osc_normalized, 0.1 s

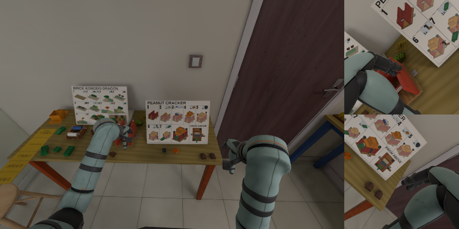R 357 -188 1068, 0 0 -100, 100 0 0, 81, tips 13 -10 103, 18 89 104, 3 90 105. L 502 242 970, 0 0 -100, -100 0 0, 81, tips 13 10 103, 18 -89 104, 3 -90 105. Base. Head 2 40. Camera 86 4 1511, 75 3 -66, 4 -100 0

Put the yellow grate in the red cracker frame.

[0.000, 0.000, 0.000, 0.000, 0.000, 0.000, -1.00, 0.000, 0.000, 0.000, 0.000, 0.000, 0.000, 0.000, 0.000, 0.000, 0.000, 0.000, 0.000, 0.000, 0.000, 0.000, -1.00, 0.000, 0.000, 0.000, 0.000, 0.000, 0.000, 0.000, 0.000, 0.000, 0.007, 0.204, -0.072, 0.000, 0.000]
